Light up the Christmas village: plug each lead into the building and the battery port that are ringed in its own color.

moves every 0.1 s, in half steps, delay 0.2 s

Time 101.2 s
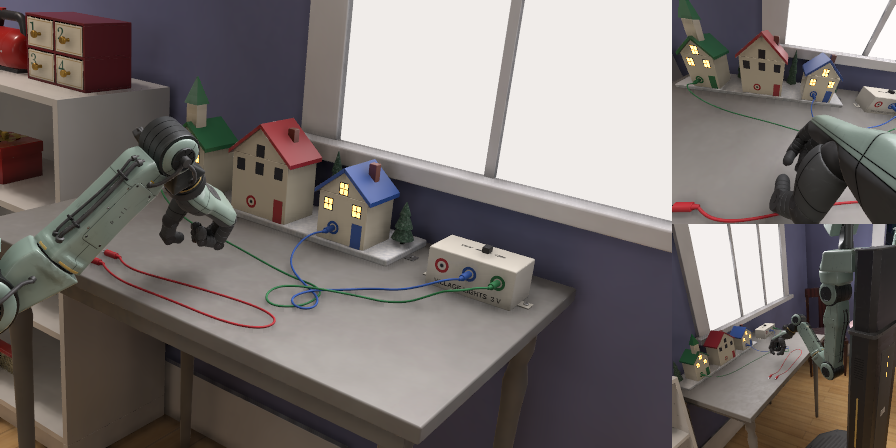C519 R440630568463590523571512569007t522538628i524575631m508552590r487549580e382629499

R433504504498462502500
R434504506500462502500
R434506506500462502500
R436510507498462502500
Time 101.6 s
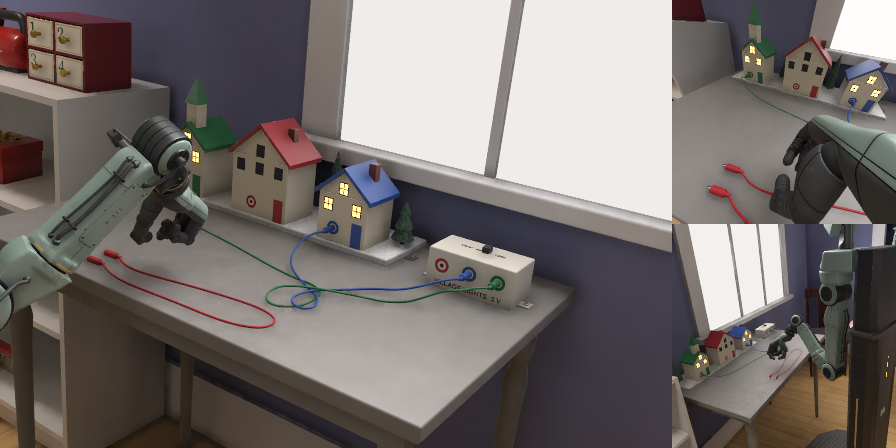C519 R425630568457590511548513587007t522538628i524575631m508552590r487549580e380629498

R441516510498464502500
R453520510498472502500
R469522508500484502500
R483518506
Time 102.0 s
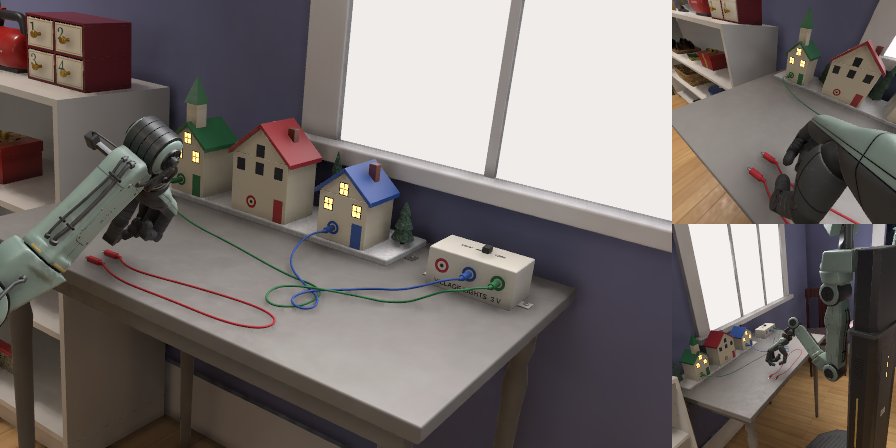C519 R411633569455589498522514596007t522538628i524575631m508552590r487549580e379629497

R493510504
hold
hold
R488504500496500501500t500499500i500501499
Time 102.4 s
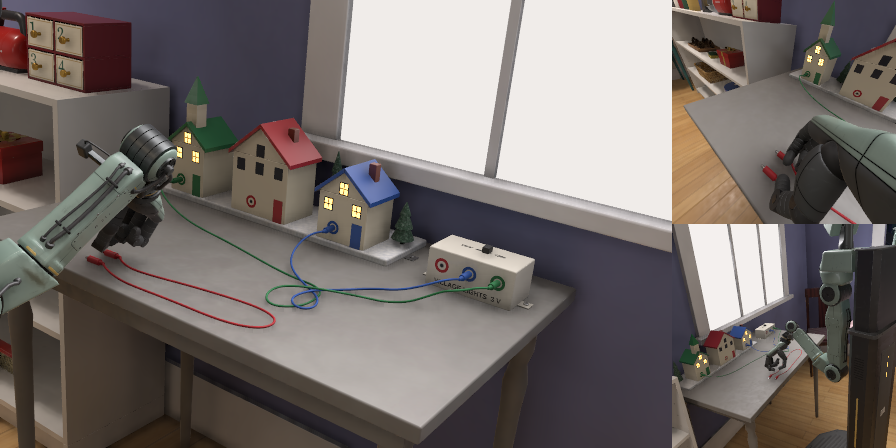C519 R408636570455589496518514597007t522538628i524575631m508552590r487549580e377629495

R474510501492500502500t500498500i500502499
R474516501492500502500
R480520502
R488522500498502500500
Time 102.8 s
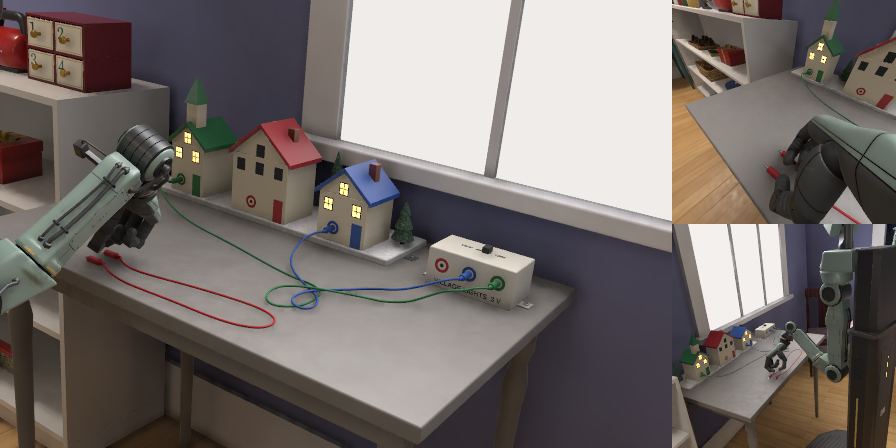C519 R405638570454588492518518597009t522537628i524576630m508552590r487549580e376629494

R495518497
R494514491
R490512484
R488514480i499501501
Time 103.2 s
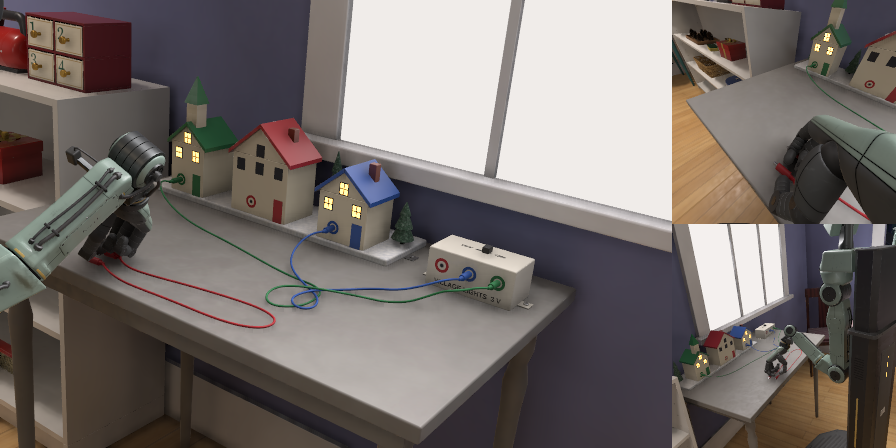C519 R402642570454588492518519596009t522536628i524576630m508552590r487549580e373628491

R485514479i499502502
R488516480i499504504
R490520482i498505505
Ri498507507
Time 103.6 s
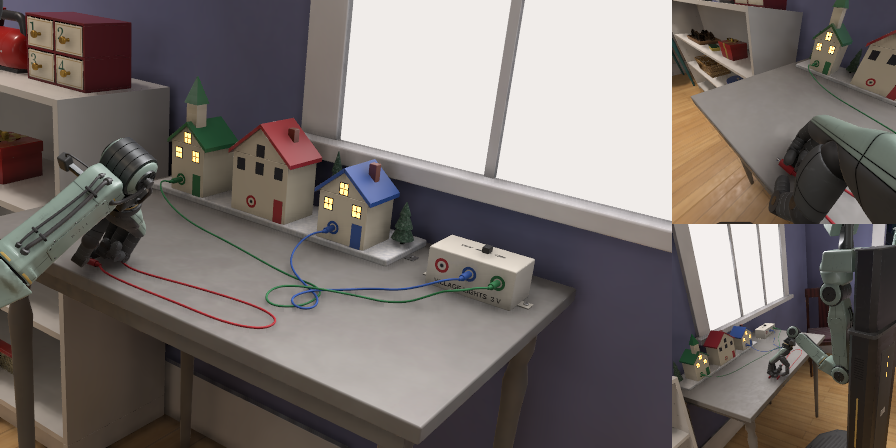C519 R400643567454588492519518597008t522536628i524573627m508552590r487549580e370628488

Ri497507508
R496518493i497509508
Ri497510509
R497516495i497511509
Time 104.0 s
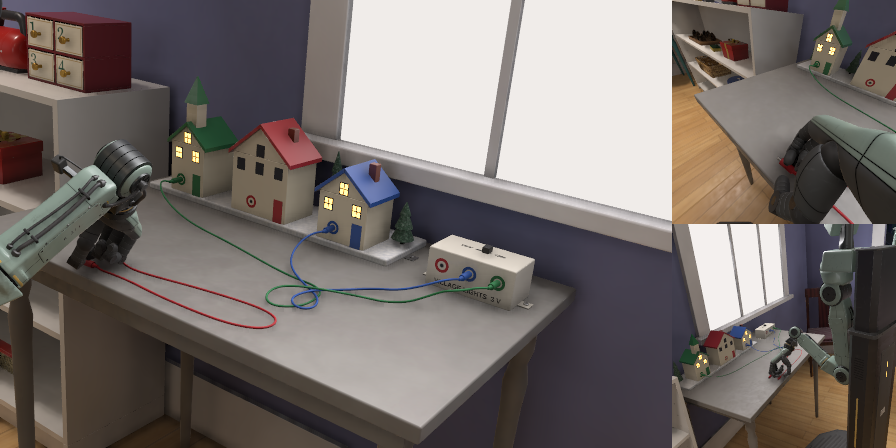C519 R399643565455589493519517597008t522536628i525573626m508552590r487549580e368628487

R503500495i496512510
R510482498496500503500i496513510
R520476506502502502500
R529478510506502499500
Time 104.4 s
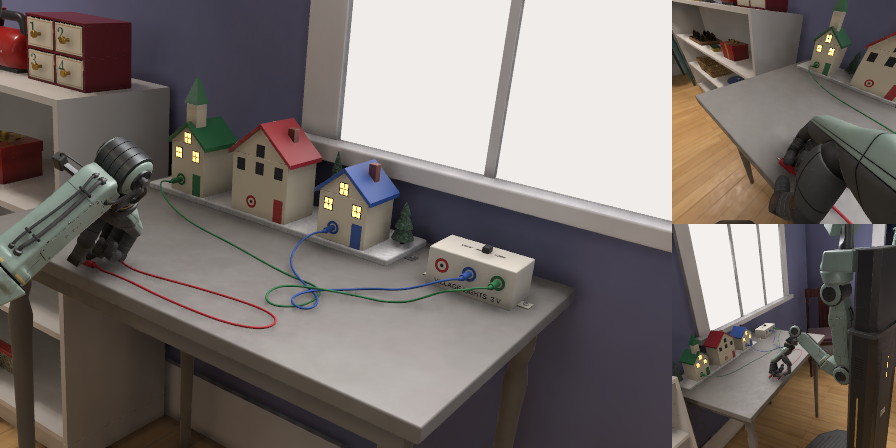C519 R400641565454589493519517597010t522536628i523578632m508552590r487549580e369628487

R526482509506502499500i501496496
R520488508i502492494
R513494505i502492495
Ri501496497
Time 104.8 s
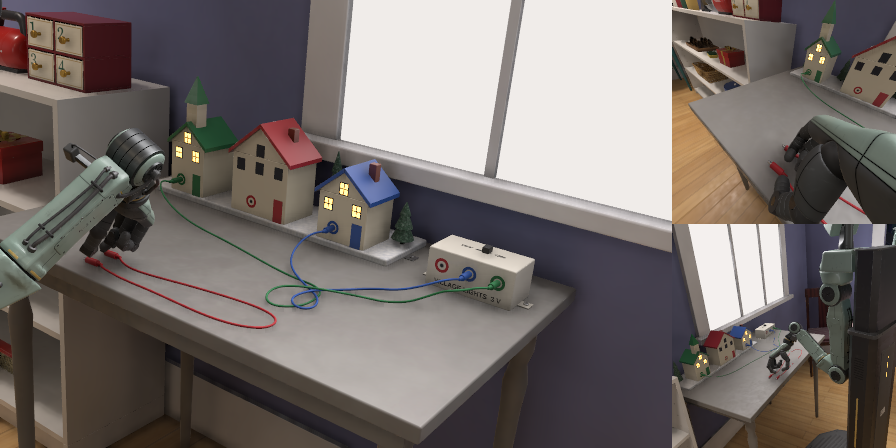C519 R406636567454589497520514597013t522535628i522581633m508552590r487549580e373629492

hold
R500500500
hold
hold
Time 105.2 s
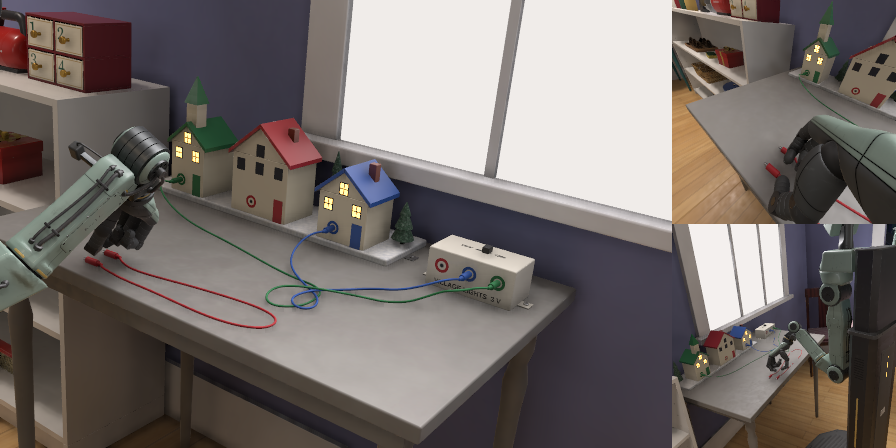C519 R406636567454589497520514597010t522536628i524578630m508552590r487549580e374629493

R491508504500498500500
R481516506
R481522506
R487524505
R492522502
